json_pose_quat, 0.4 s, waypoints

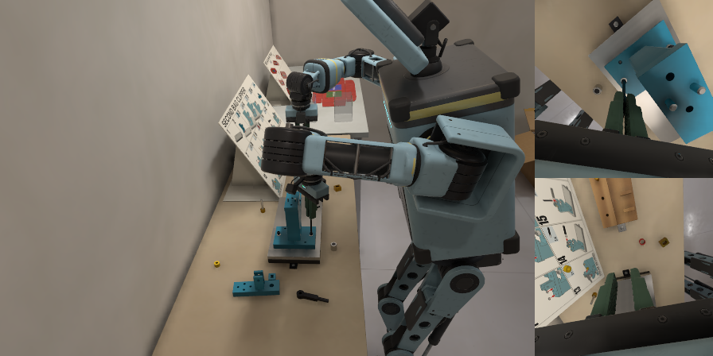R 368 -339 221, 0 0 -100, -100 0 0, 21. L 327 10 134, 4 0 -100, 64 -77 3, 5. Base. Camera 243 966 851, 18 -84 -52, -98 -14 -11
{"right": {"position": [0.368, -0.339, 0.221], "rotation": [0.002, 0.706, -0.708, 0.001], "gripper": 0.021}, "left": {"position": [0.327, 0.010, 0.134], "rotation": [0.009, 0.939, 0.342, 0.021], "gripper": 0.005}, "base": [0.000, 0.000, 0.000]}

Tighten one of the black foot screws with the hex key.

{"right": {"position": [0.368, -0.338, 0.221]}, "left": {"position": [0.327, 0.010, 0.133], "rotation": [-0.002, 0.997, -0.076, 0.025], "gripper": 0.000}}
